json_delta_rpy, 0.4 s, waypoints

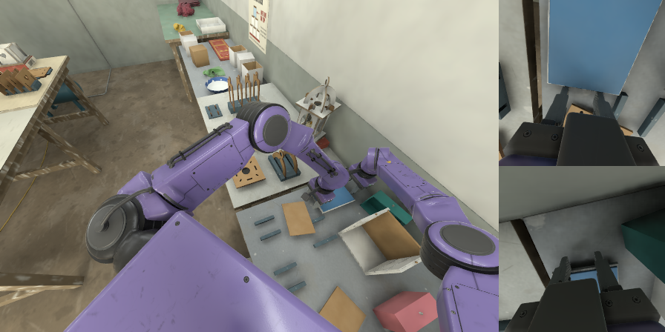R 655 -136 27, 2 -1 -100, -59 -81 -1, 44. L 503 -23 24, 0 1 -100, -59 -81 -1, 44. Base. Camera 112 40 688, 48 32 -82, 55 -83 0

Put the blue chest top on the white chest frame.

{"right": {"position": {"x": -12.4, "y": 0.9, "z": 82.6}, "rotation": {"roll": 0.5, "pitch": 0.9, "yaw": -10.3}, "grip": 0.46}, "left": {"position": {"x": 17.4, "y": 19.2, "z": 85.4}, "rotation": {"roll": -0.3, "pitch": -0.5, "yaw": -10.5}}, "base": {"forward": -0.5, "left": 0.0, "turn_left": 0.0}}
